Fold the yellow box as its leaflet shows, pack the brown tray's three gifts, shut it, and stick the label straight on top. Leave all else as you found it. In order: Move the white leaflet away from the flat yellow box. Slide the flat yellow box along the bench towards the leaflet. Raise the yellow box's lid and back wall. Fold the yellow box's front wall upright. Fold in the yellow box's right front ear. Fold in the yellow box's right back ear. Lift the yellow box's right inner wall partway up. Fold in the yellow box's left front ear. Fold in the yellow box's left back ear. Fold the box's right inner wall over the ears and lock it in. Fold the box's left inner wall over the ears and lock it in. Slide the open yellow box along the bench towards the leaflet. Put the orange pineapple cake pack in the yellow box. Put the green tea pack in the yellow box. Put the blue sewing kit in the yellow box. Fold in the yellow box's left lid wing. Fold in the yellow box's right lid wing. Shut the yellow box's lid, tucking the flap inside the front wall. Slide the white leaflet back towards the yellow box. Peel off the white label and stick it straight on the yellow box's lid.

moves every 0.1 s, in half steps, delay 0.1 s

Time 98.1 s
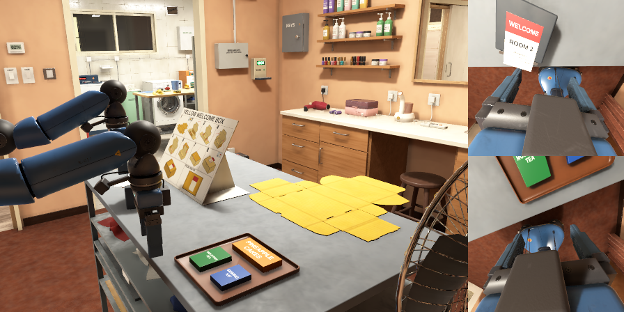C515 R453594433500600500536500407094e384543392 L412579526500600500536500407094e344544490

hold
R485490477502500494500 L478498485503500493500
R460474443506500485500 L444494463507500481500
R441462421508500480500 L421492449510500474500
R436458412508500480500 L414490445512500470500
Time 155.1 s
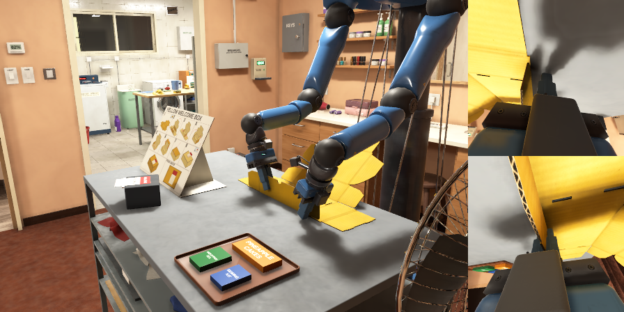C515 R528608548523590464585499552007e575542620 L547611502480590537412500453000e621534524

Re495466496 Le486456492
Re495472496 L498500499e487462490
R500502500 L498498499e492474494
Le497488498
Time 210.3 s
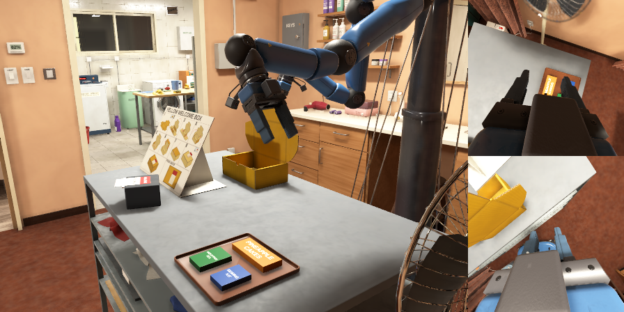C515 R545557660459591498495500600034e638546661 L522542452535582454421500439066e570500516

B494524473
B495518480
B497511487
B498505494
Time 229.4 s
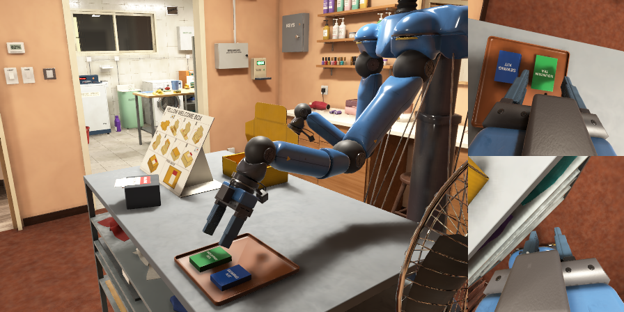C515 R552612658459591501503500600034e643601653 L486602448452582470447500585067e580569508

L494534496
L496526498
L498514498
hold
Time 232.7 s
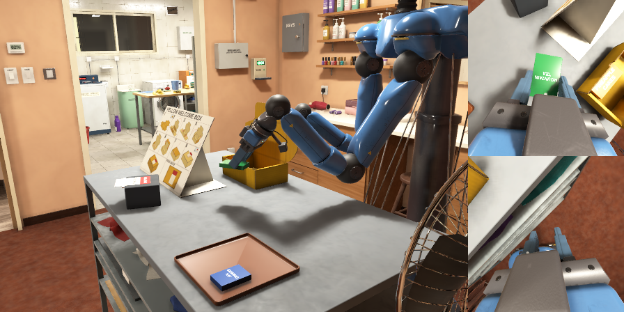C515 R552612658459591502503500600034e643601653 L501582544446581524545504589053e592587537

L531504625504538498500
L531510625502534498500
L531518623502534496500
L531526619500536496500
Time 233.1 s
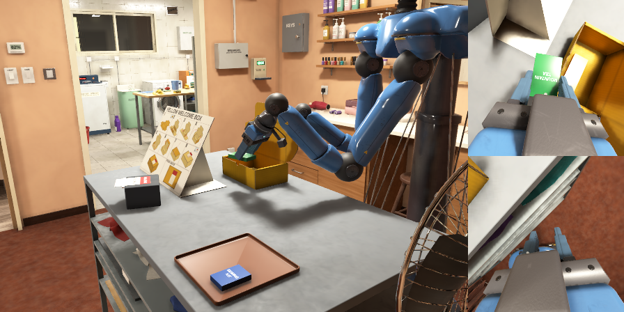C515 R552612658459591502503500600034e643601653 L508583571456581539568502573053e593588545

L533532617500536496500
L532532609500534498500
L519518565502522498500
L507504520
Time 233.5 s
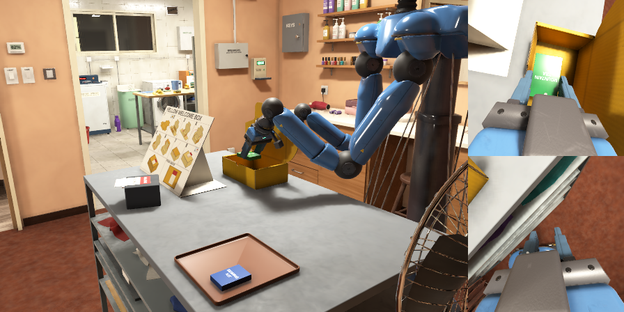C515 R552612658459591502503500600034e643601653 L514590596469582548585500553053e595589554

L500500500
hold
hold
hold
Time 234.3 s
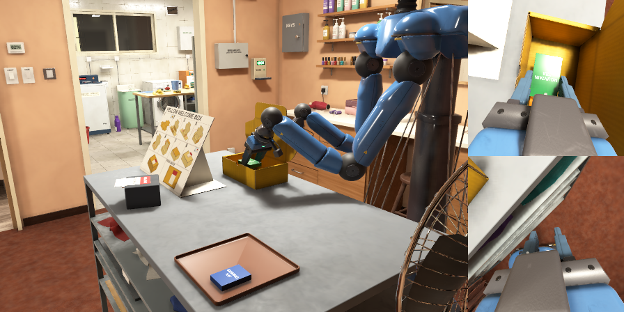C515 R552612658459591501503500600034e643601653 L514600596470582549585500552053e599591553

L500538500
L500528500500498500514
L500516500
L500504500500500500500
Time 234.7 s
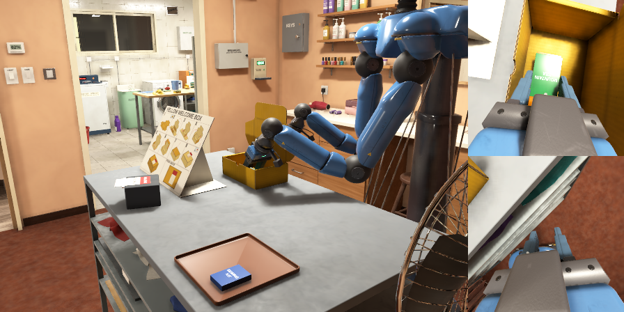C515 R552612658459591501503500600034e643601653 L514607596470582548585500553053e603593553

hold
hold
hold
L502496500
L502476500
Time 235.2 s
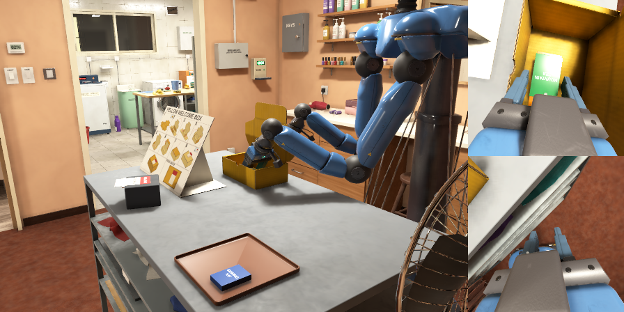C515 R552612658459591501503500600034e643601653 L514607596470582549585500553067e603593553

L500452500
L500426500
L498414492500498500494
L490440448498486500500
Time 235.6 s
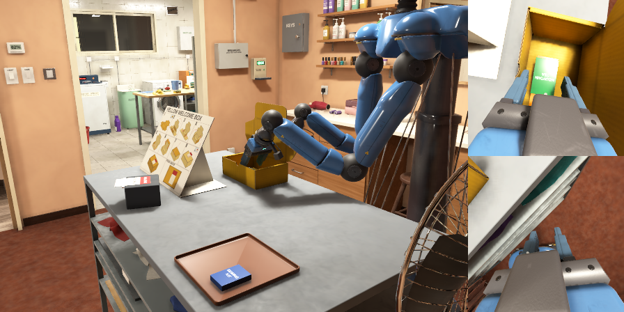C515 R552612658459591501503500600034e643601653 L514597596469582549585500553067e599591553

L482472401498472498500
L479486379498466498500
L477490375498466500500
L479492377498466500500
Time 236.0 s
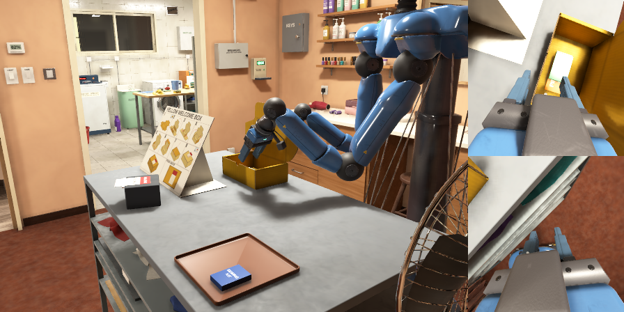C515 R552612658459591501503500600034e643601653 L511588578462583541574501567061e596590549

L481494377498466500500
L481496377498464500500
L481500377498464500500
L485504377498466500500
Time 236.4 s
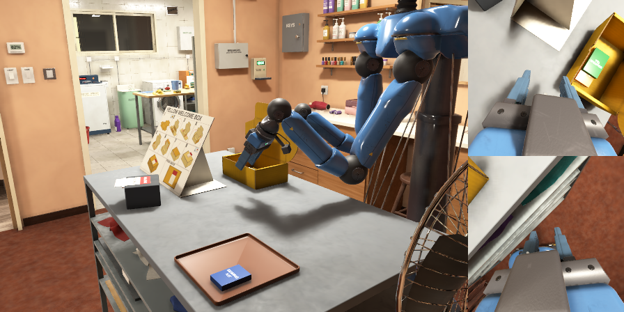C515 R552612658459591501503500600034e643601653 L507587550453583529554501584061e595589540

L487508377500466500500
L487512375500464502500
L489514375500464502500
L491514378500466502500
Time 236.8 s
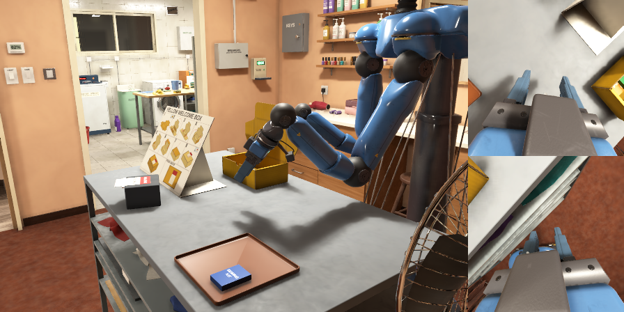C515 R552612658459591501503500600034e643601653 L503589519446583514526501597061e596588530

L491514378500466502500
L493514378500466502500
L493514378500466502500
L493510376498466502500
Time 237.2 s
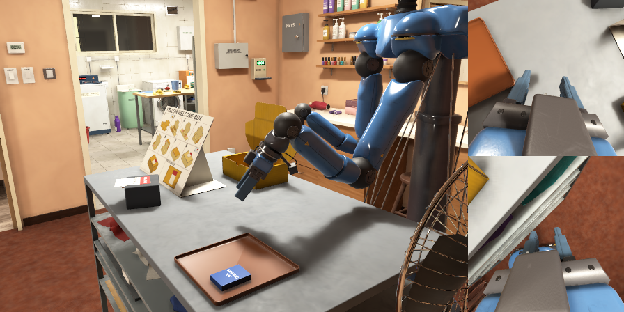C515 R552612658459591501503500600034e643601653 L501593492443582500501500600061e595586521

L495508376498466500500
L495508378500466500500
L495508376500466502500
L495506376498466502500
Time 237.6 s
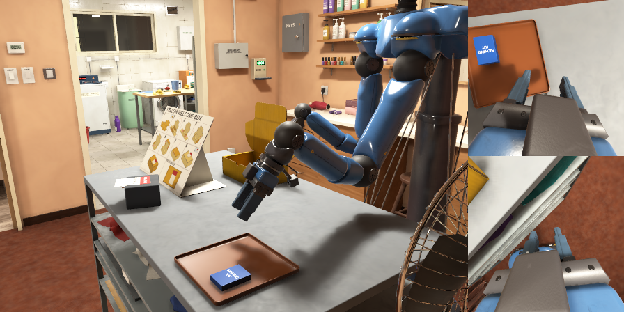C515 R552612658459591501503500600034e643601653 L500595464445582485475500597061e592580512

L495504378498466500500
L497504378500466500500
L497504386500470500500
L497502430498482500500
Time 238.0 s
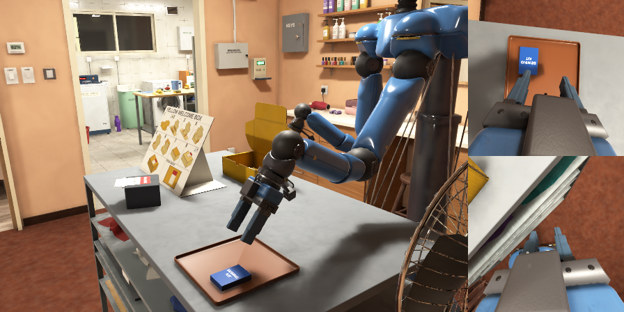C515 R552612658459591501503500600034e643601653 L499596439449582473454500589061e588573503

hold
L500498502
L500496504500500502500
hold
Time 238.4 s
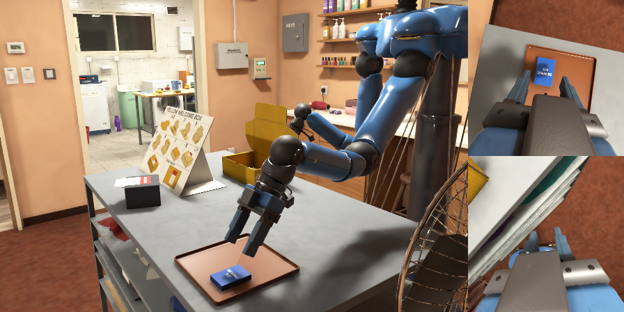C515 R552612658459591501503500600034e643601653 L499596430452582469447500585061e586568499

hold
hold
hold
L498500502
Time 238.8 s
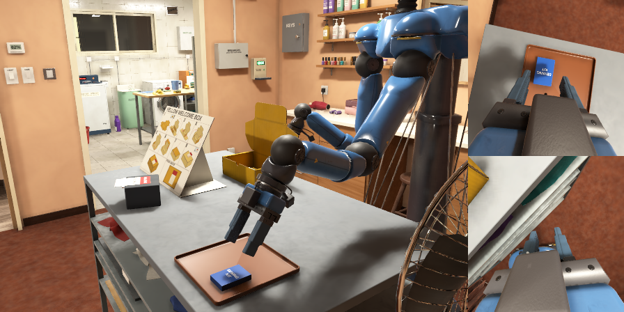C515 R552612658459591502503500600034e643601653 L499596430451582469447500585061e586568499

hold
hold
hold
L494522494
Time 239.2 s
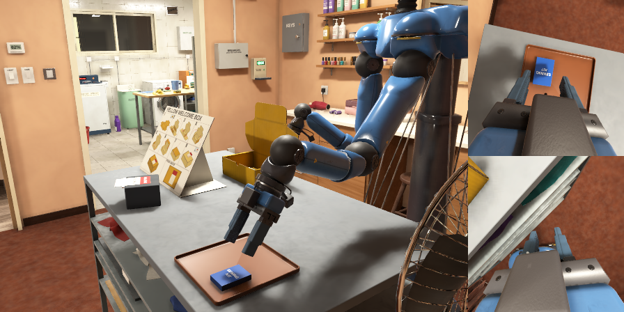C515 R552612658459591501503500600034e643601653 L499596431451582469447500585061e586568499

L491546488
L490550490
L492542492
L492536494
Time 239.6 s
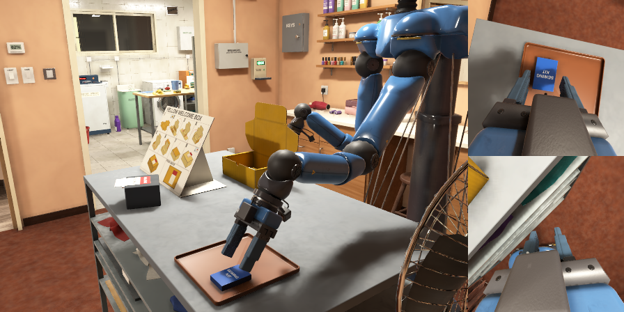C515 R552612658459591501503500600034e643601653 L497605428451582469447500585061e586567499

L494528496
L498514500
L500504500
hold
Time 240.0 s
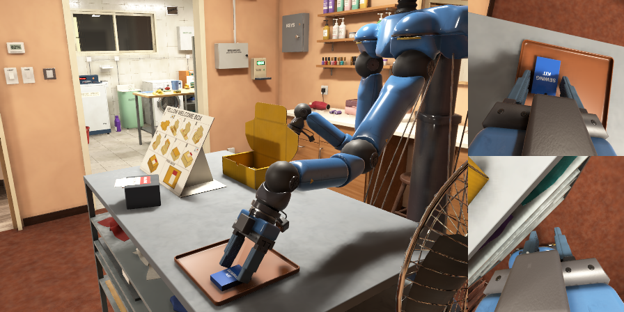C515 R552612658459591501503500600034e643601653 L496611428451582469447500585061e585566498

L500498500500500500483
hold
hold
hold
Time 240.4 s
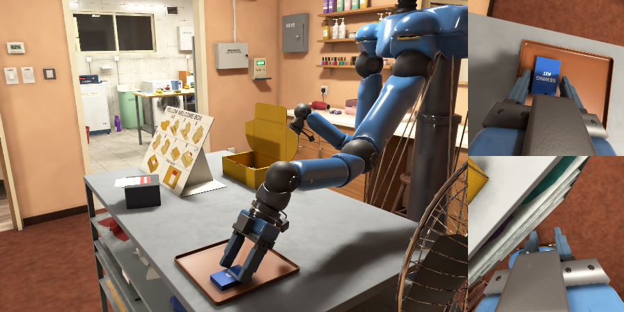C515 R552612658459591501503500600034e643601653 L496610428451582469447500585053e585566498

hold
hold
hold
L502500500500500500493
L502500500500500500504
hold
L500500500
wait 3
L500478500
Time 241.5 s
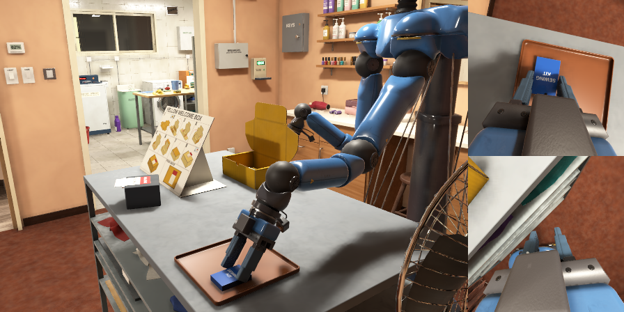C515 R552612658459591501503500600034e643601653 L496610428451582469447500585049e585566498

L500456500
L500448500
L500450510500502500500
L500458550500510500500
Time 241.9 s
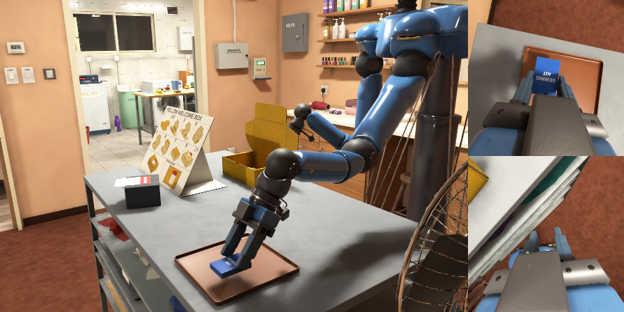C515 R552612658459591502503500600034e643601653 L496602428451582469447500585049e585566498

L500470594500520500500
L499478614500526500500
L499478618500526500500
L501476618502526502500
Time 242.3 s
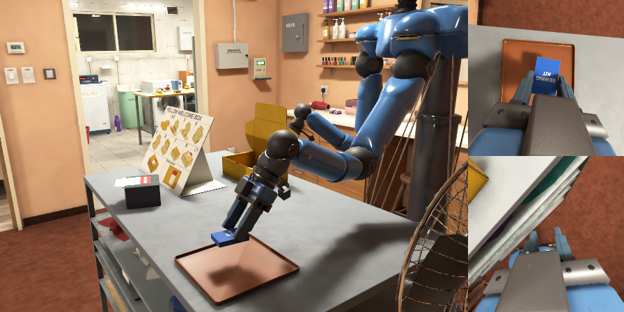C515 R552612658459591502503500600034e643601653 L496595448447581477460500592049e587573505

L503476618502526502500
L503478616502526500500
L503480616500526500500
L505478618498528502500
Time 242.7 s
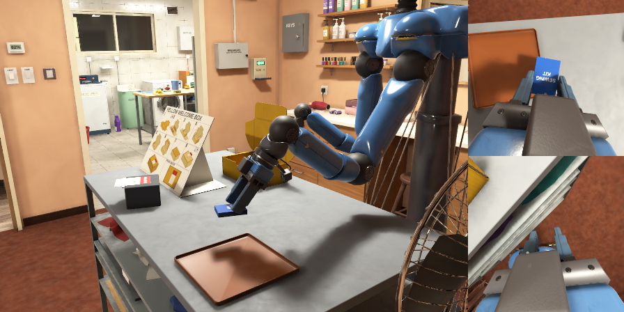C515 R552612658459591502503500600034e643601653 L497589477442581489481500598049e591582518

L507478618498530502500
L509480618496532502500
L511480617494534502500
L511478617494536502500
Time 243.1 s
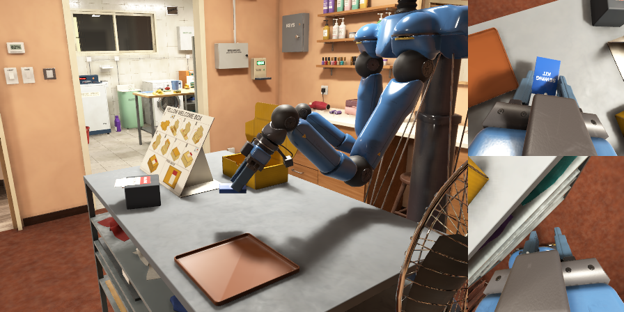C515 R552612658459591502503500600034e643601653 L499584503439579500505504600049e593586527

L513480619494534502500
L515484619492534502500
L515488617492536502500
L515490619494536504500
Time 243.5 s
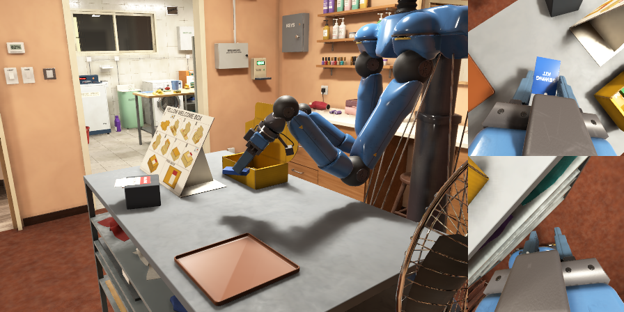C515 R552612658459591502503500600034e643601653 L502580529440579511531510595049e594589535

L517496619494536502500
L519504619498536498500
L519508619502534494500
L521516617504534492500
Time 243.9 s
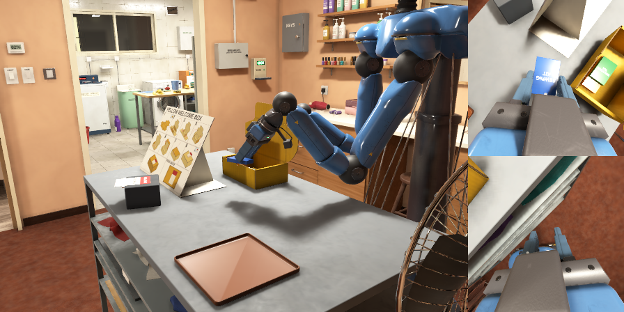C515 R552612658459591502503500600034e643601653 L506580553444579523552512585049e595590541

L521522617506536492500
L523526615506536492500
L523528613504536492500
L523530613504536492500
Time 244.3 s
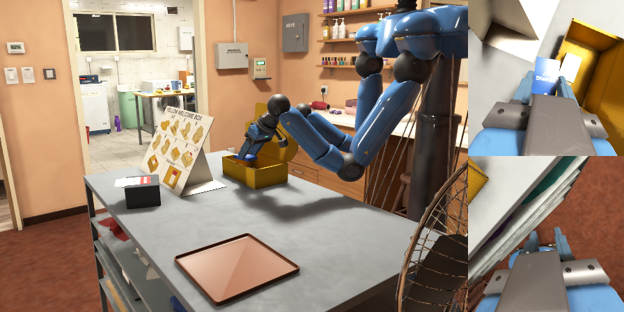C515 R552612658459591502503500600034e643601653 L511586582459582541576505565049e596590550

L522526605504532492500
L513516565504520494500
hold
L500500498
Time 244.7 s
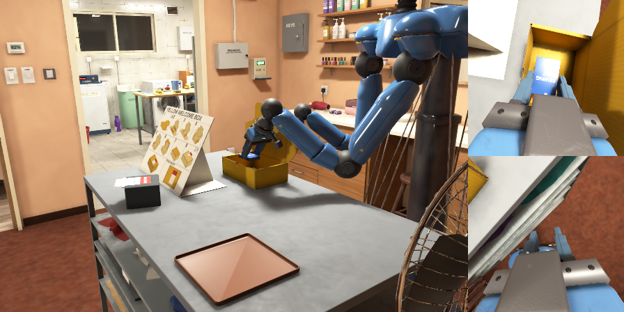C515 R552612658459591501503500600034e643601653 L514590597470582548585500553049e595589554

hold
hold
hold
R508504490476520493536 L500528500
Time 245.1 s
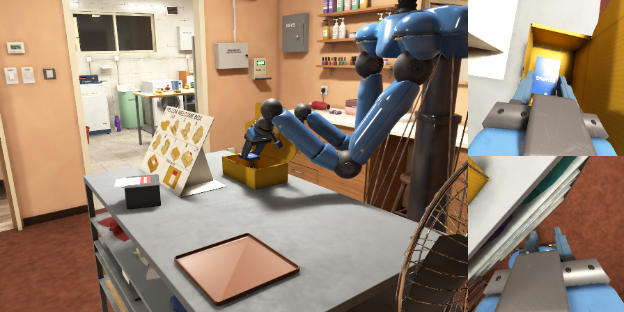C515 R552612658459591502503500600034e643601653 L514590596470582549585500553049e595589554

R517508481452540488500 L502556500
R519510477445544486500 L502552500
R519508475445544486500 L502536500
R519506477445546486500 L500526500
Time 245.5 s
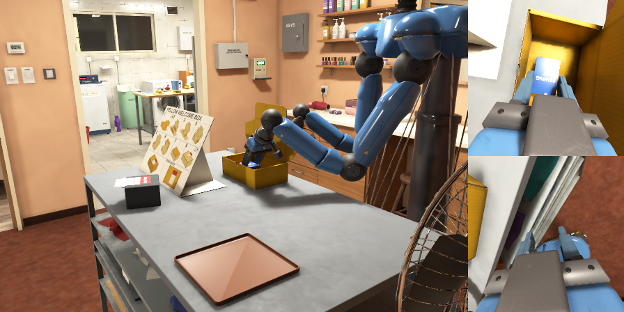C515 R555614654465592480532531590057e643601653 L514600596470582549585500553049e599591553

R519506479445546486500 L500522500498500500513
R523506479447544482500 L500512498
R529506479449544476500 L502502498500500500500
R535508481451544470500 L500486498
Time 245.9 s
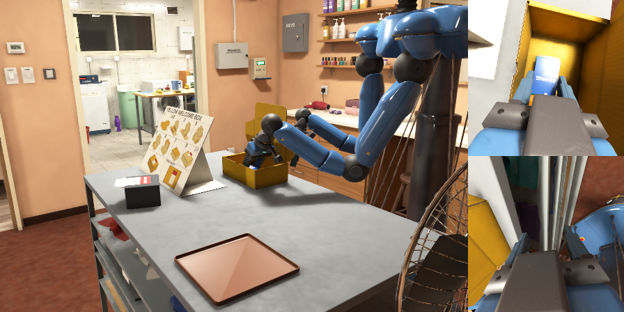C515 R561616648465581453567556548070e650600650 L514603596470582549585500553049e601592553

R539508484451542466500 L500464500
R535504483451540464500 L500440500
R529502483454538462500 L498432498
R525500483456536456500 L483452479
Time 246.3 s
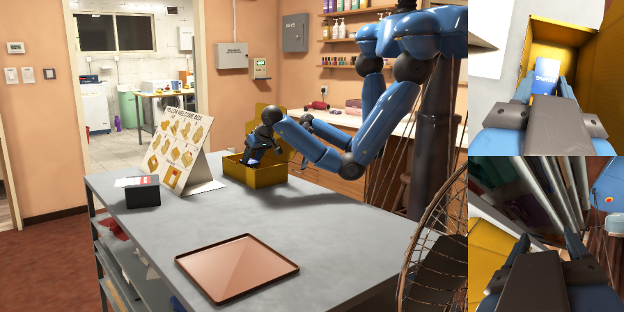C515 R568617645468571437588546508070e654600648 L514594596470582549585500553049e598591554

R519498483456534454500 L468482461498500500500
R515498483454532454500 L464500456
R513498485458528456500 L470504463502500500500
R506498492475518473500 L483502477
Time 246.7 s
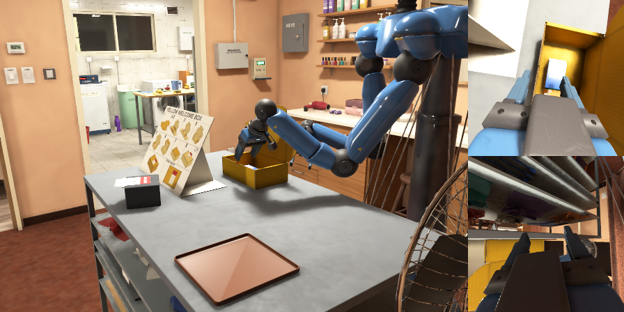C515 R572617641473557422596510474070e655600646 L508590588470582548585500553062e591587552

hold
R502500500498500498500
R500500500
hold
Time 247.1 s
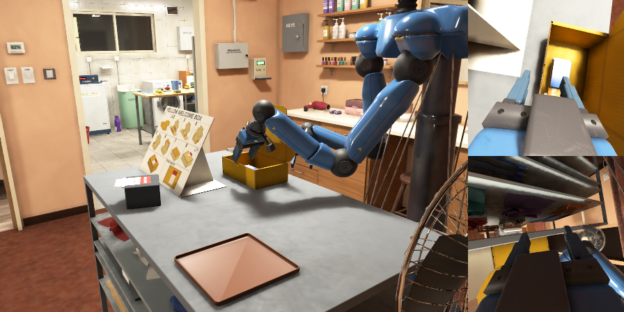C515 R572616640473553419595499468070e655600646 L506590587470582549585500553062e590586550

hold
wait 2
L502498500
hold
hold
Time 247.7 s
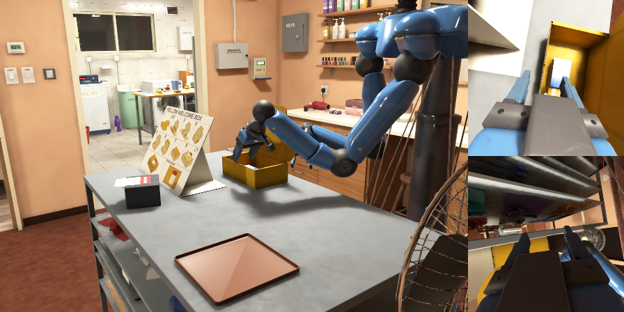C515 R572616640473553419595500468070e654600646 L507590587470582549585500553062e590586550

R500498500
R500494500 L500494500
R500484500e502484498 L500486500e500486500
R502474500e502470498 L500474500e502472500
R502466500e502462498 L502466500e502464500
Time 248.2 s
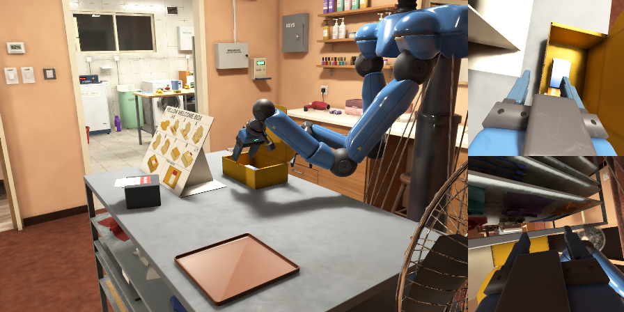C515 R572615640473553419595500468070e654599646 L506589587470582549585500553062e590585551

R500460500e500462500 L502458500e500460500
R500450500e498460500 L500450500e496456500
R500448500e500460500 L500448500e494456500
R500456500e500460500 L500456500e498458500
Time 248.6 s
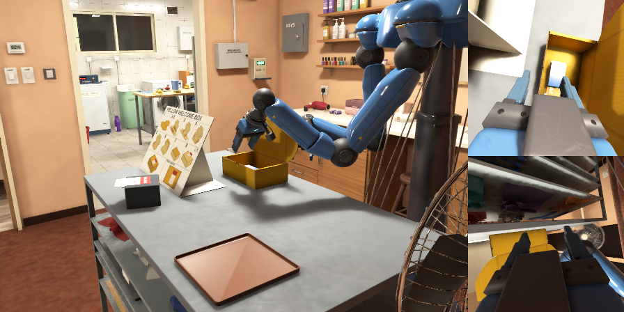C515 R572605640473553419595500468070e654590646 L507579587470582549585500553062e590576551

R500460500e500460500 L500460500e500460500
R500460500e500460500 L500460500e500460500
R500458500e500460500 L500458500e500460500
R500460500e502460498 L500460500e500460500
